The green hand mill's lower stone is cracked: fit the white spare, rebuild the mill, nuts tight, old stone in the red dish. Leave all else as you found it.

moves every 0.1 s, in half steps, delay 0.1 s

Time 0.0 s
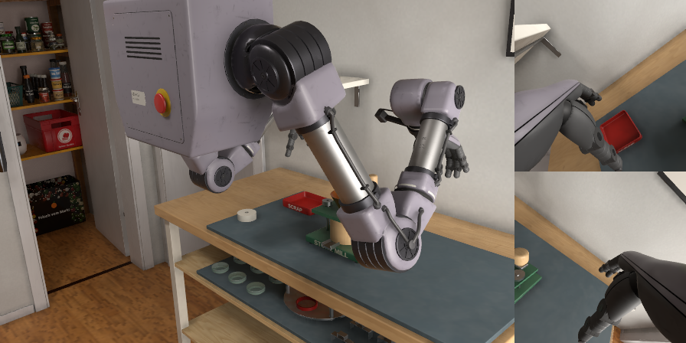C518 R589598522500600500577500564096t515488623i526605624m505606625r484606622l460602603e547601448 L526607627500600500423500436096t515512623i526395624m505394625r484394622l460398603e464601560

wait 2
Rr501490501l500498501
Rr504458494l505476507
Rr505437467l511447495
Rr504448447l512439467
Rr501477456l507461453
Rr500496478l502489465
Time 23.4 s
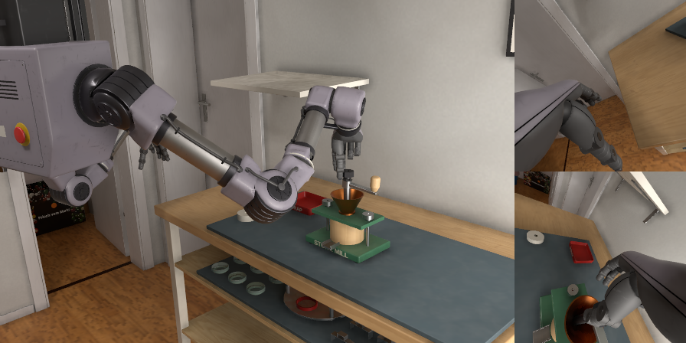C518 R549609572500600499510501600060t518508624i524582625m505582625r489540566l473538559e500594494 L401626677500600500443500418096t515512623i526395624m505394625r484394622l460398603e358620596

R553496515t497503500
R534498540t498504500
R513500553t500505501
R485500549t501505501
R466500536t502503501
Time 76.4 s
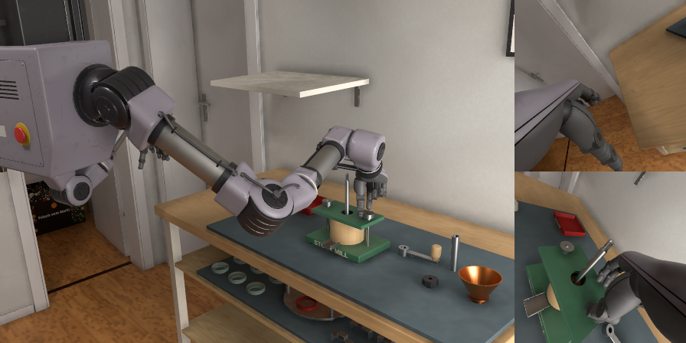C518 R561632560499600500529500596045t523520624i523579626m505580625r489540566l473538559e496597483 L401626678500600500443500418096t515512623i526395624m505394625r484394622l460398603e358620596

R550498509t492494500
R538496534t491503500
R512496547t493508499
R487498547t496510500
R468500532t501511500
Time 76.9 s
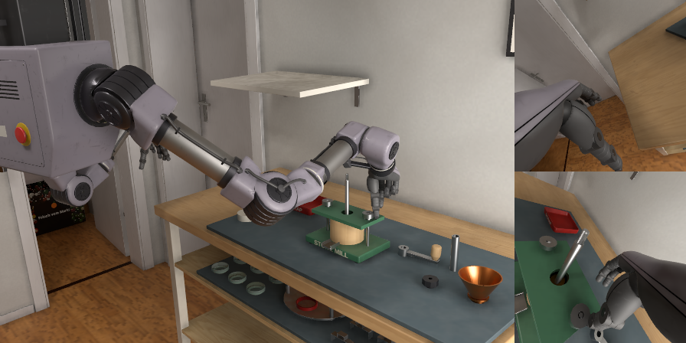C518 R569631564500600500529500596056t509508624i523579626m505580625r489540566l473538559e498596494 L401626678500600500443500418096t515512623i526395624m505394625r484394622l460398603e358620596

R457500512t505508500
R459502486t506504500
R474502467t504500500
R494500458t503496501
R516500457t501494501
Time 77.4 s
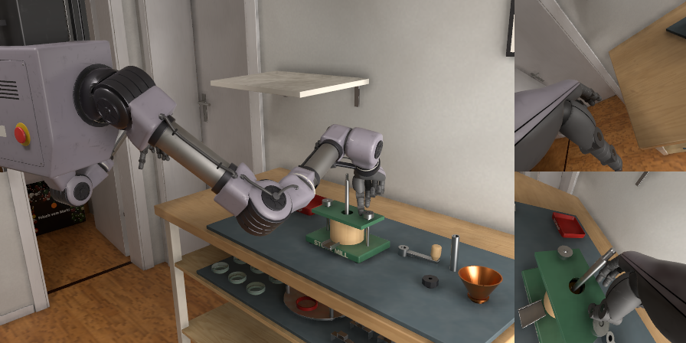C518 R560631563500600500529500596042t518522624i523579626m505580625r489540566l473538559e496598485 L401626678500600500443500418096t515512623i526395624m505394625r484394622l460398603e358620596

R534500468t498491501
R547500484t494491500
R552498509t492493500
R540496532t491502500
R514496547t493507500
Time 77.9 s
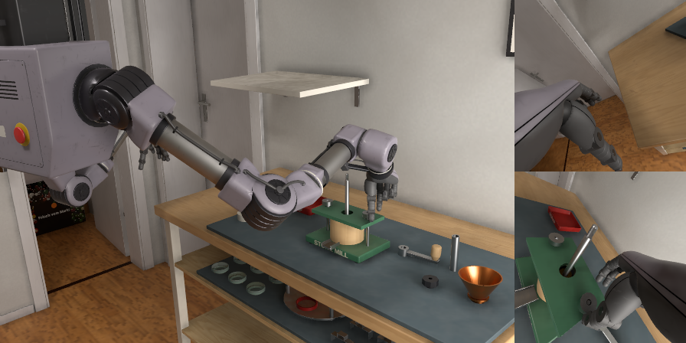C518 R569632560500600499529501596060t515505624i523579626m505580625r489540566l473538559e498596491 L401626677500600500443500418096t515512623i526395624m505394625r484394622l460398603e358620596

R485498547t496510500
R468498532t500511500
R457500512t505509500
R463502486t504504500
R474502467t504501500
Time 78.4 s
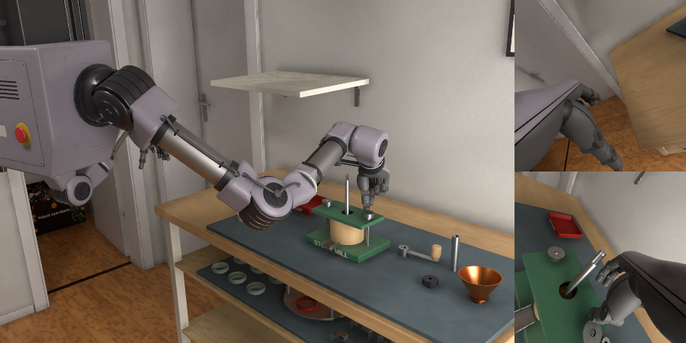C518 R561631566500600500529500596045t513519624i523579626m505580625r489540566l473538559e496599491 L401626678500600500443500418096t515512623i526395624m505394625r484394622l460398603e358620596

R494500458t503498500
R514500457t501495500
R536498470t498493500
R549498489t495495500
R547496517t495501500
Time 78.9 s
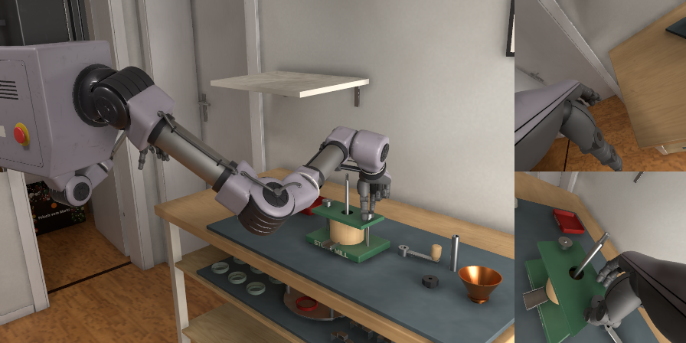C518 R564632558500600499529501596055t518510624i523579626m505580625r489540566l473538559e497596483 L401626677500600500443500418096t515512623i526395624m505394625r484394622l460398603e358620596

R530498538t497505500
R508500546t500505500
R486500543t502505500
R470500528
R460502508t503501501
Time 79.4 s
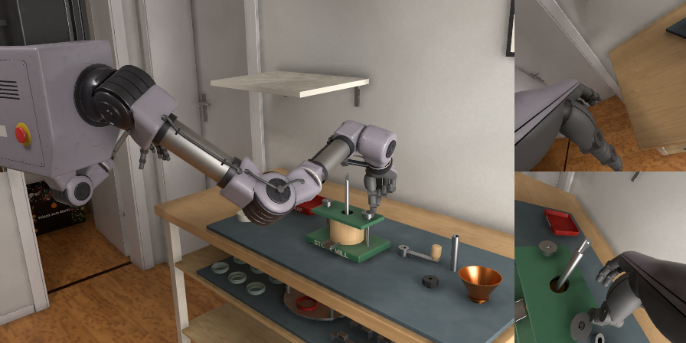C518 R566631567500600500529500596049t513516624i523579626m505580625r489540566l473538559e497598496 L401626678500600500443500418096t515512623i526395624m505394625r484394622l460398603e358620596

R464500496t502499500
hold
Rt501498500
R502500500t500499500
R500500500
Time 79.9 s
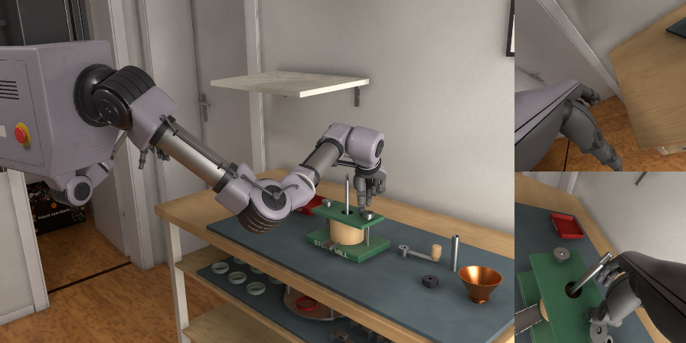C518 R561631566500600500529500596050t515515624i523579626m505580625r489540566l473538559e496599492 L401626678500600500443500418096t515512623i526395624m505394625r484394622l460398603e358620596

R497500490
R491500472
R498500460
R514500457
R520498461t496498500
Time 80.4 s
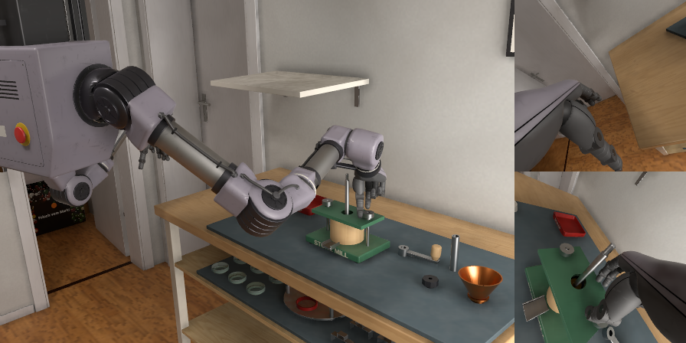C518 R561631560500600500529500596051t519513624i523579626m505580625r489540566l473538559e496596483 L401626677500600500443500418096t515512623i526395624m505394625r484394622l460398603e358620596

R510498464
R497498474t496502500
R493500484t499501500
R497500490t501501500
hold
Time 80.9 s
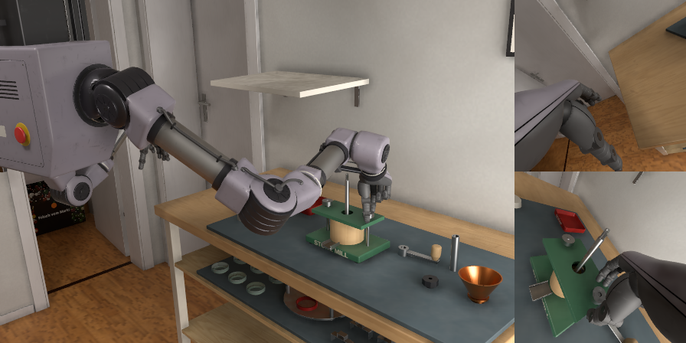C518 R561631554500600500529500596051t514514624i523579626m505580625r489540566l473538559e498592475 L401626678500600500443500418096t515512623i526395624m505394625r484394622l460398603e358620596

hold
hold
Rt500503500i500496500m500497500
Rt500507500i499493500m500493500
Rt500510500i499490500m500490500
Rt500511500i499489500m500489500
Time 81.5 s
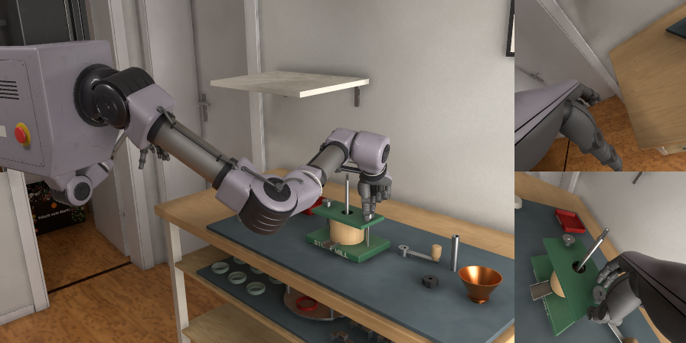C518 R561631554500600500529500596038t515520624i523573626m505573625r489540566l473538559e498592475 L401626678500600500443500418096t515512623i526395624m505394625r484394622l460398603e358620596

Rt500510500i499494500m500490500
Rt500503500i499494500m500495500
Rt500499500i500498500m500499500
Rt501505499i500496499m500498499
Rt501513497i500494498m500495498r500500497l500500498
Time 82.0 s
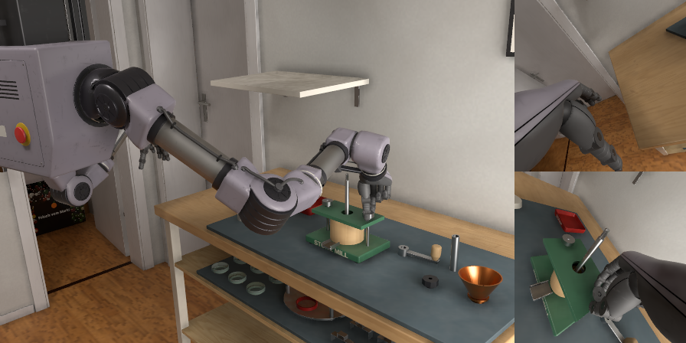C518 R562631554500600500529500596026t515525625i522566626m505566626r489540566l473538559e498592475 L401626678500600500443500418096t515512623i526395624m505394625r484394622l460398603e358620596

Rt501512497
Rt501512497i499493498m500494498r500500497l500500497
Rm500493498r500500497
R500498498l500500498
R500494498m500494498r500500497l500500498
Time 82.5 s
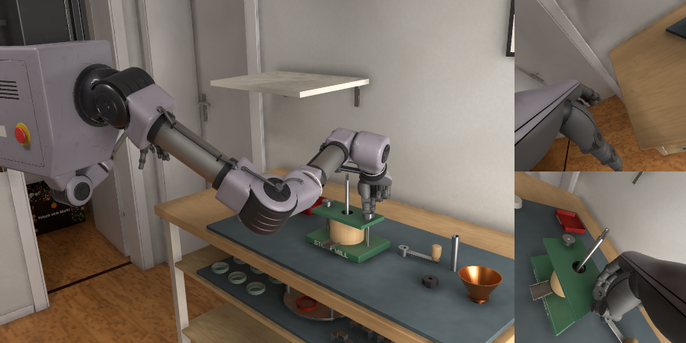C518 R561631554500600500529500596023t515528624i522565625m505565625r489540561l473538556e498592475 L401626678500600500443500418096t515512623i526395624m505394625r484394622l460398603e358620596

R500492500
R500492500r500501497l500501498
R500494500
hold
Rr500501498l500501498
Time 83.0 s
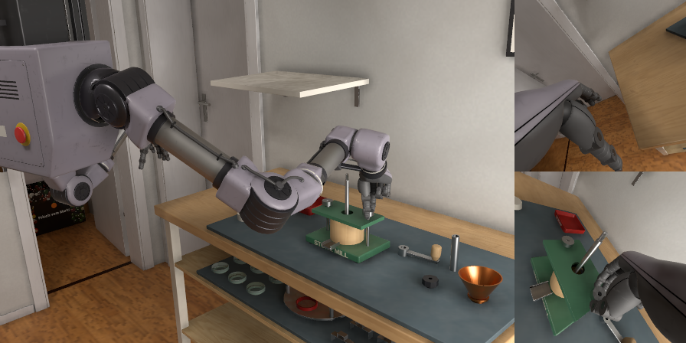C518 R561629554500600500529500596023t515528624i522565625m505565625r488541557l473539553e498591474 L401626678500600500443500418096t515512623i526395624m505394625r484394622l460398603e358620596

hold
hold
R500486500
R500472498
R502452494
R501444488500498500500t501512497m500493498r500501500l500501499
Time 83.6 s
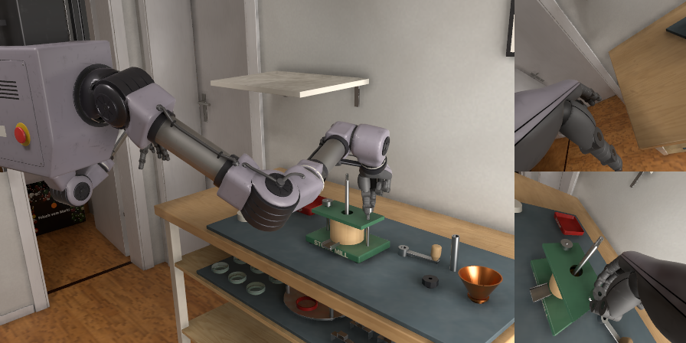C518 R562624553500600500529500596023t515528624i522565625m505565625r488542556l472540551e500588473 L401626678500600500443500418096t515512623i526395624m505394625r484394622l460398603e358620596

R501456478500488500500t501514496i499492498m500492497
R502478470500476500500t501516496i499491498
R502498460500468500500t501517495m500492497
R503508452500464500500
R503520448500464500500
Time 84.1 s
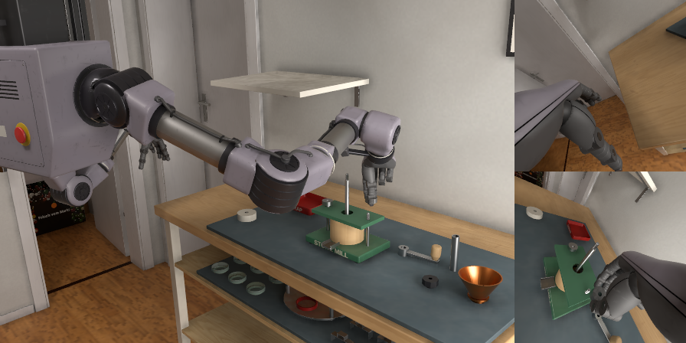C518 R562619545501600500509500600022t514528624i522564626m505565625r488543556l472541550e503575465 L401626678500600500443500418096t515512623i526395624m505394625r484394622l460398603e358620596

R503530448500464500500t502511497i500494498m500494498
R501546450500466500500
R501558448498464500500
R503566448498464498500t501512497
R503568448498462498500t501513497
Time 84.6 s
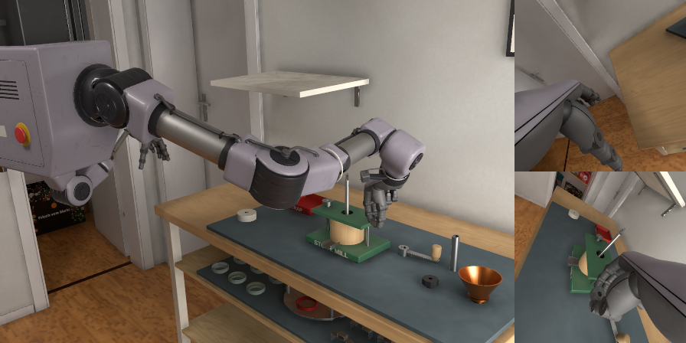C518 R563631532501600500477501597023t515527624i522565625m505565625r488543556l472541550e503577466 L401626678500600500443500418096t515512623i526395624m505394625r484394622l460398603e358620596

R503568448498462498500t501514496i499492498m500493497
R501566452498464500500t501516496m500492497
R502558464498472500500t501517495
R501554474498480500500i499491498
R501552486498490498500
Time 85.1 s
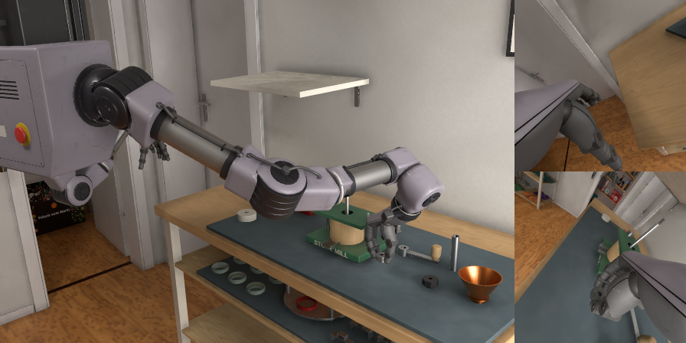C518 R563648521502600500451501587022t515528624i522564626m505565625r488543556l472541550e503585476 L401626678500600500443500418096t515512623i526395624m505394625r484394622l460398603e358620596

R498552492t501514496i499492498m500493497
R498540496500498500500t502516496m500492497
R500524498t501511497i500494498m500494498
R502510500
R502504500
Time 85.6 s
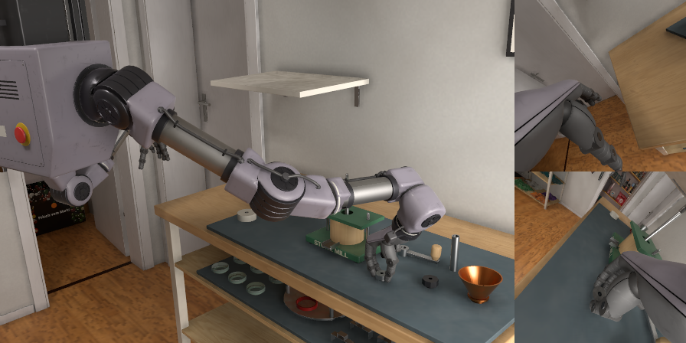C518 R563656520502600500449501586022t514527624i522564626m505565625r488543556l472541550e502588482 L401626678500600500443500418096t515512623i526395624m505394625r484394622l460398603e358620596

hold
hold
hold
Rt501506499i500497499m500497499
Rt500501500i500500501m500499500
Rt500499500i500501500m500501500
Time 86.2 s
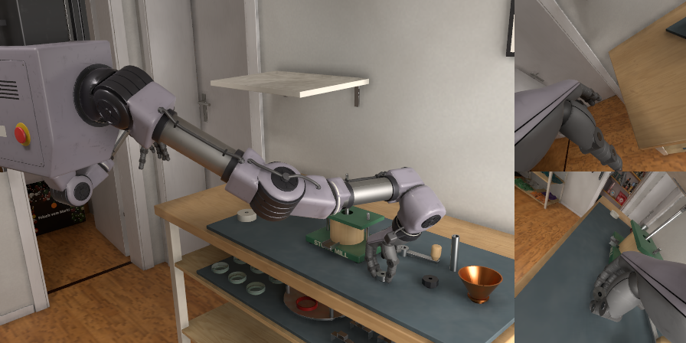C518 R563656520502600500449501586023t515527624i522564625m505565625r488543556l472541550e502588482 L401626678500600500443500418096t515512623i526395624m505394625r484394622l460398603e358620596

R500502500
Rt500499500i500501500m500501500
Ri500502500m500502500
Rt500495500i501506500m500506500
Rt500492500i501512500m500509500r500498505l500499504
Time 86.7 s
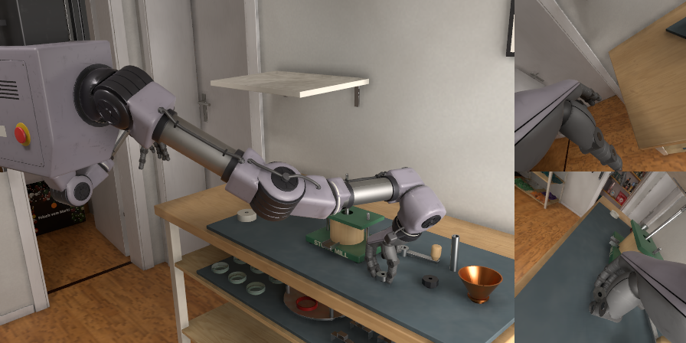C518 R563657520502600500449501586027t514525624i522566626m505567625r488543556l472541550e502588483 L401626678500600500443500418096t515512623i526395624m505394625r484394622l460398603e358620596

Ri501513499r500499505l501497505
Rt501497500i501511499r500499505l501498506
Ri501505499r500499505l500498505
Ri500498500r500499505
R500492500i500496501m500501500r500499504l500500502
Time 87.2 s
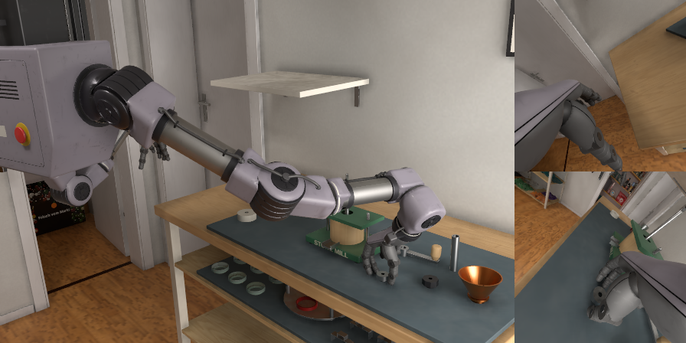C518 R563657520502600500449501586045t515518624i524581625m505575625r489541563l473538558e502588483 L401626678500600500443500418096t515512623i526395624m505394625r484394622l460398603e358620596

R500478500i500496501l500500501
R500454502l500500501
R502430506
R499424512500504500500
R499436518500510500500
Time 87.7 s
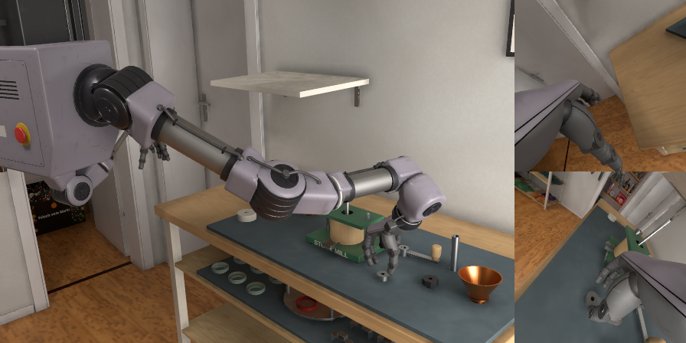C518 R563648520502600499449502586043t515518624i523576626m505576625r489540566l473537559e503585477 L401626678500600500443500418096t515512623i526395624m505394625r484394622l460398603e358620596

R499448528500518500500
R498450540502528502500
R497446548502536502500
R497442556502538500500
R495438560502538500500
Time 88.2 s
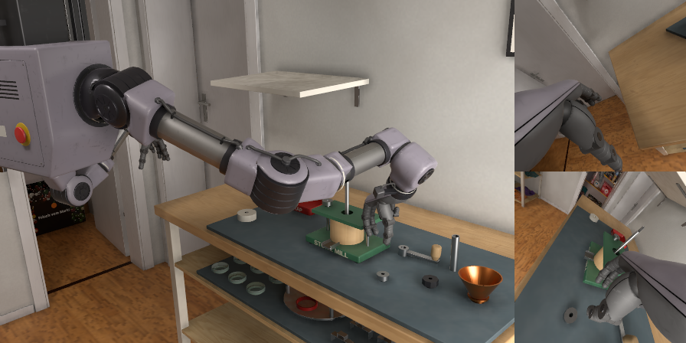C518 R563631530502600499471502596043t515518624i523576626m505576625r489540566l473537559e503576466 L401626678500600500443500418096t515512623i526395624m505394625r484394622l460398603e358620596

R495440562502538500500
R497438562502538500500
R497440562502538500500
R497440560502538500500
R497442560502538502500
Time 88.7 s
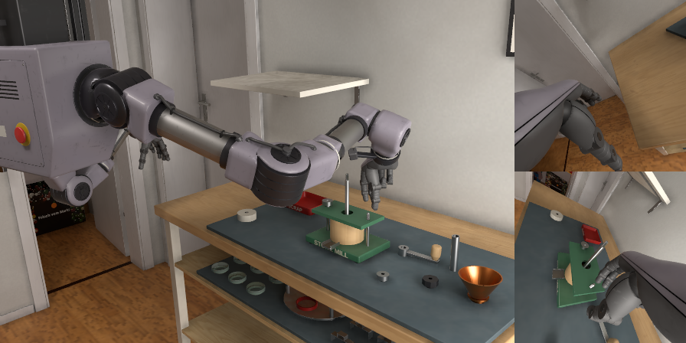C518 R562617544502600499500501600043t515518624i523576626m505576625r489540566l473537559e504574466 L401626678500600500443500418096t515512623i526395624m505394625r484394622l460398603e358620596

R493448556502538502500
R489456554500538500500
R481466549500538500500
R475474553500536500500
R469480552500536500500
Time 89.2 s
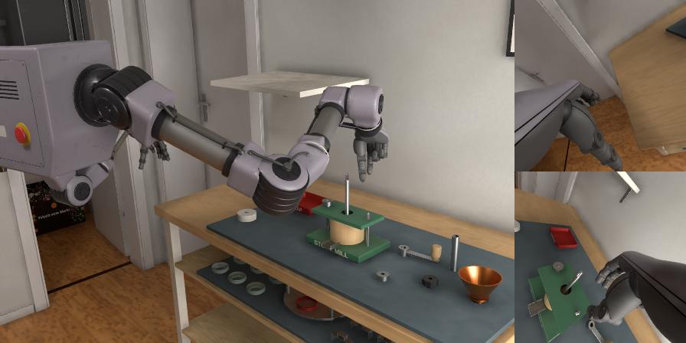C518 R558604560501600500537500593043t515518624i523576626m505576625r489540566l473537559e503586479 L401626678500600500443500418096t515512623i526395624m505394625r484394622l460398603e358620596

R461486554500538500500
R455494552500538500500
R453500548500538500500
R454504546500538500500
R456506542500536500500
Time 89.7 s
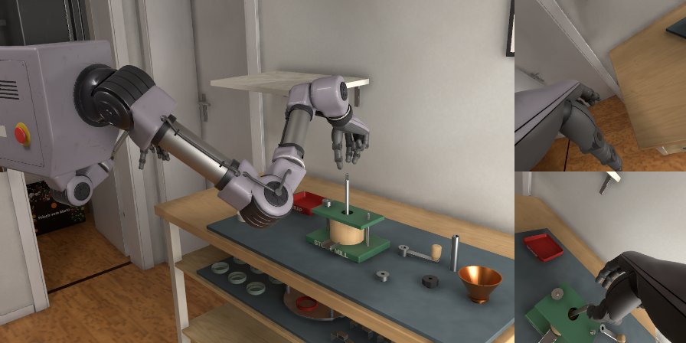C518 R548601573501600500566499575043t515518624i523576626m505576625r489540566l473537559e492603504 L401626678500600500443500418096t515512623i526395624m505394625r484394622l460398603e358620596

R460514538500532502500
R466524530498526502500
R477548521498518500500
R487574511
R496588504
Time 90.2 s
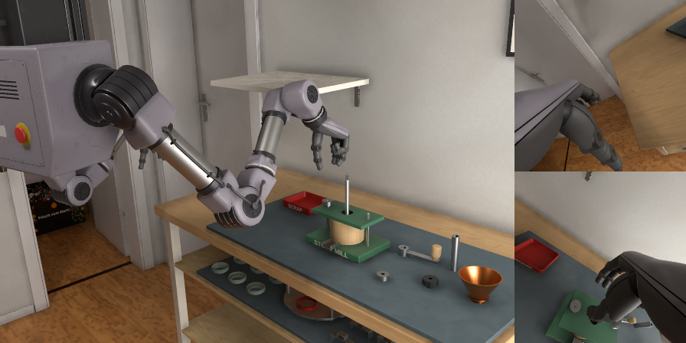C518 R539608581500600501582500558043t515518624i523576626m505576625r489540566l473537559e478613518 L401626678500600500443500418096t515512623i526395624m505394625r484394622l460398603e358620596

R500578500
R500556500500500500500
R500536500
R500518500
R502508498
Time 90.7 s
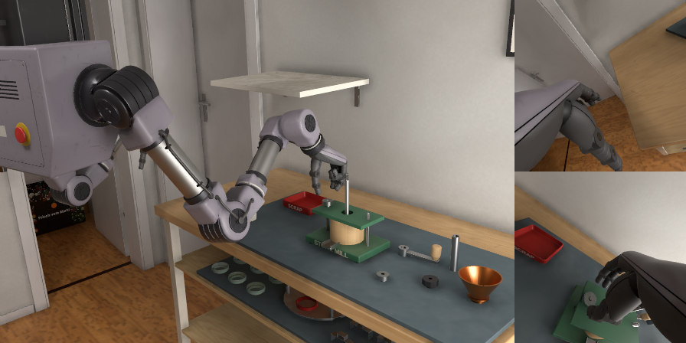C518 R539623581500600500582500558043t515518624i523576626m505576625r489540566l473537559e473616514 L401626678500600500443500418096t515512623i526395624m505394625r484394622l460398603e358620596

R500504500
R500502500
hold
hold
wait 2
R500510500t500501500i500499500m500499500
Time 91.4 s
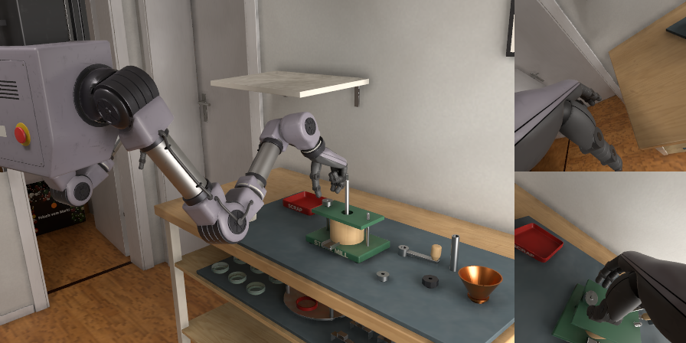C518 R539624581500600500582500558043t515518624i523576626m505576625r489540566l473537559e472617514 L401626678500600500443500418096t515512623i526395624m505394625r484394622l460398603e358620596

R500520500
R500530500
R500530500
R500524500
R500516500
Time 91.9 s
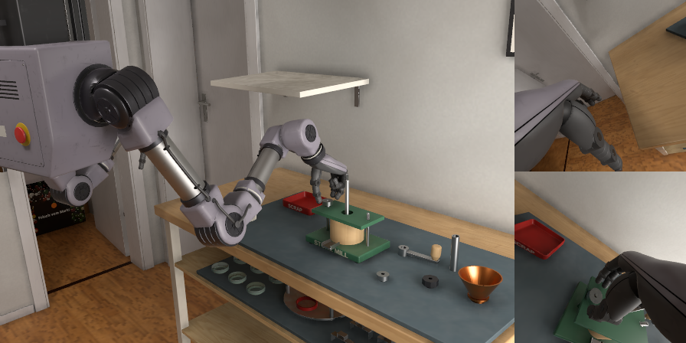C518 R539630581500600500582500558042t515519624i523575626m505575625r489540566l473537559e470618513 L401626678500600500443500418096t515512623i526395624m505394625r484394622l460398603e358620596

hold
R500504500
hold
hold
hold
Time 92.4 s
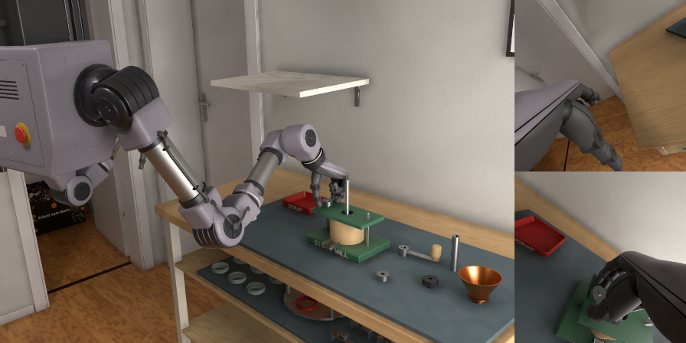C518 R539632581500600500582500558042t515519624i523575626m505575625r489540566l473537559e470618512 L401626678500600500443500418096t515512623i526395624m505394625r484394622l460398603e358620596

Rt500503500i500496500m500496500
Rt500507500i499492500m500493500
Rt500510500i499490500m500490500
Rt500511500i499494500
Rt500504500i499494500m500494500
Rt500505499i500496499m500497499
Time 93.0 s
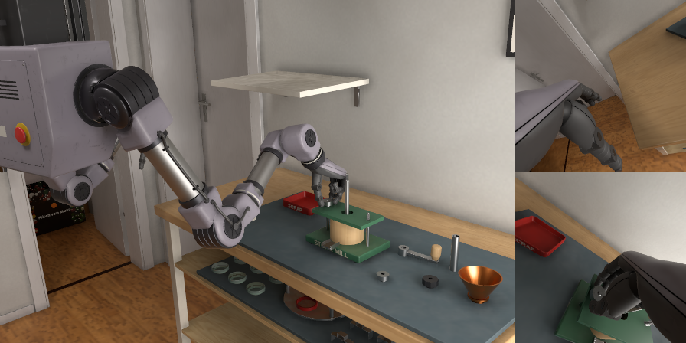C518 R539632581500600500582500558024t515527625i522566626m505566626r489540566l473537559e470618512 L401626678500600500443500418096t515512623i526395624m505394625r484394622l460398603e358620596

Rt502519493i499489496m500490495r500500498l500500498
Rt503533486i499483493m500485492r500500497
Rt504536484i499481493m500483492l500500497
Rt504537483i498480493m500482492r500500497
R502498500500484500500t504537482m500482491r500500497l500500498
R502498500500456500500i498480492m500481491l500500498
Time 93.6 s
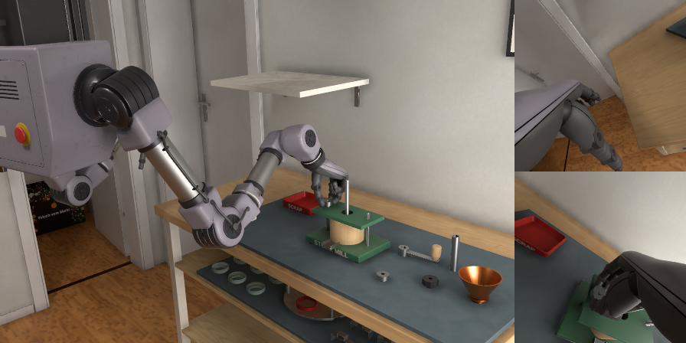C518 R539632581500600500581500558020t516530624i522564625m505565625r489540562l473537556e470618511 L401626678500600500443500418096t515512623i526395624m505394625r484394622l460398603e358620596

R502498498500436500500t504536483m500482492r500500497l500500498
R502498498500428500500t504535484i499482493m500483492l500500498
R500498500500426500500t503532486i499483494m500484493r500501497l500501498
R500498500502426500500t503531487i499484494m500485493l500501498
R502498500502424500500t503529488i499485495m500486494r500501498l500501498
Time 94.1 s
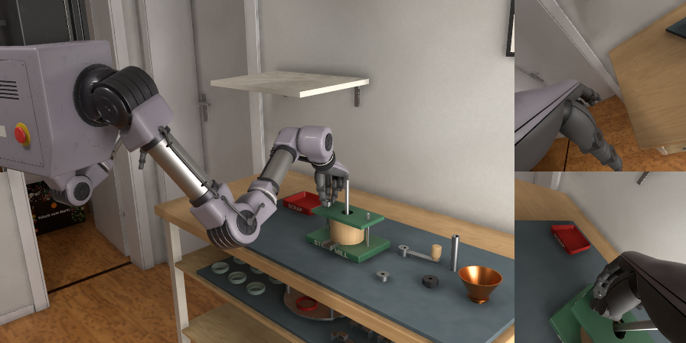C518 R539632581500600499537501593020t515529624i522564625m505565625r488541558l473538553e483612501 L401626677500600500443500418096t515512623i526395624m505394625r484394622l460398603e358620596

R502498500502424500500t503528489i499486495r500501499
R500498500502440500500t503527489m500487494r500501499l500501499
Rr500501499
R500498502500492500500
Rt503529488i499485495m500486494r500501499l500501499
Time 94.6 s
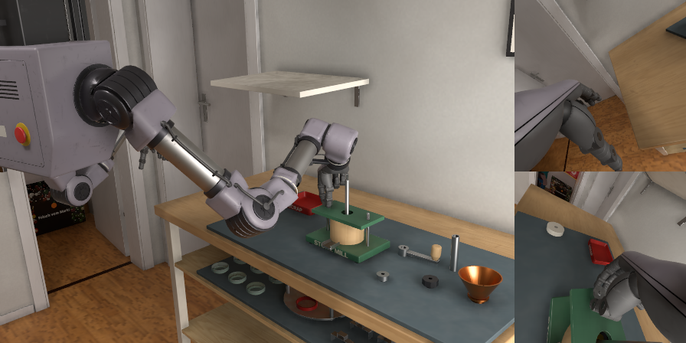C518 R539632580500600501492500600020t515529624i522564625m505565625r488542556l472539551e489606501 L401626677500600500443500418096t515512623i526395624m505394625r484394622l460398603e358620596

Rt503531486i499484494m500485493
Rt501517495i499492498m500492497
Rt500500501i500501500m500500501r500499500l500499501
Rt500499500m500501500
Ri500501500
Rt500501499i500501500m500501499
Rt500500499i500501500m500501500
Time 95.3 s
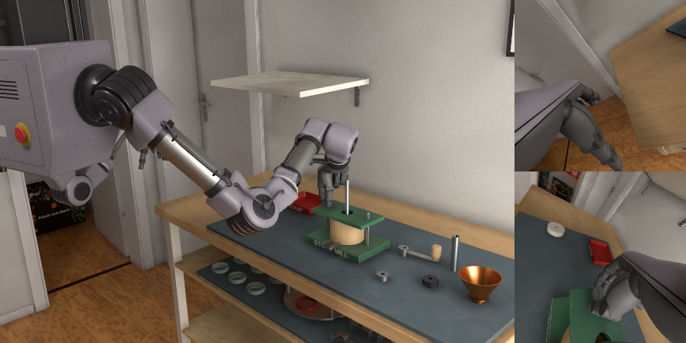C518 R539632581500600500491500600025t515526624i522566625m505566625r488542556l473539552e489606502 L401626678500600500443500418096t515512623i526395624m505394625r484394622l460398603e358620596

Rt500496500i500505500m500505500r500500501
Rt500492500i501508500m500508500r500499505l500499504
Rt500489500i501511500m500511500r500499506
Rt500491500i501509500m500509500r500500506l500499505
Rt500495500r500499505l500499504
Ri500503500r500499504l500500504
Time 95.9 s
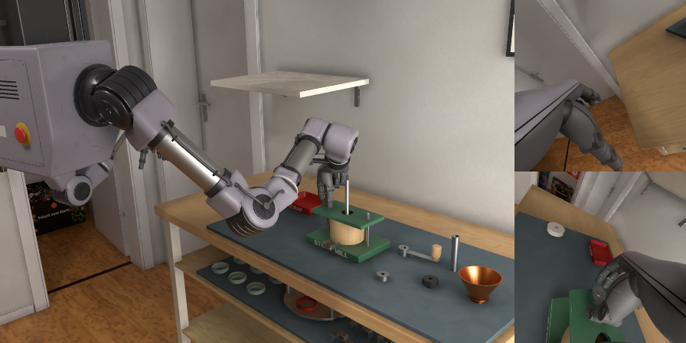C518 R539632581500600500491500600048t515515624i523578625m505578625r489541562l473538556e489606502 L401626678500600500443500418096t515512623i526395624m505394625r484394622l460398603e358620596

Rr500499503
Rl500500501
R500500504
R501498512
R511498523
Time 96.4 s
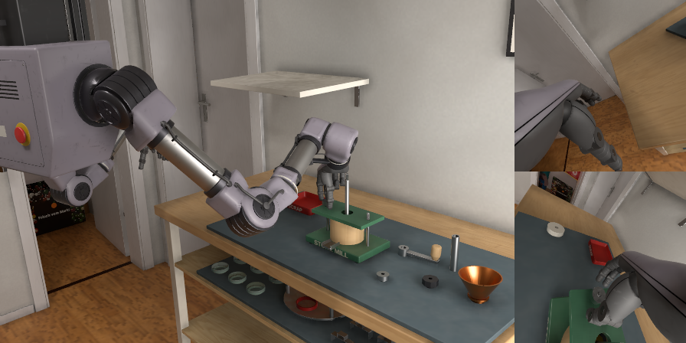C518 R539632581500600500491500600051t515514624i523579625m505579625r489540566l473538559e489606503 L401626677500600500443500418096t515512623i526395624m505394625r484394622l460398603e358620596

R524498529
R524500537
R512500547
R491500550t500503500
R470500542500500500500t502505500
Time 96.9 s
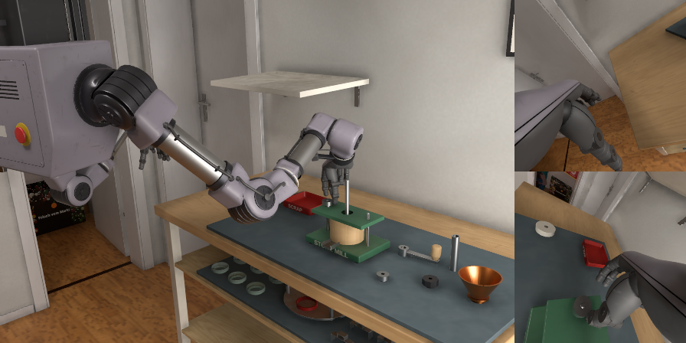C518 R543631591500600500491500600054t512510624i523579625m505579625r489540566l473537559e489605517 L401626677500600500443500418096t515512623i526395624m505394625r484394622l460398603e358620596

R457500522
R454502496t505504501
R467504474
R488500459t500499500
R508498460t499498500
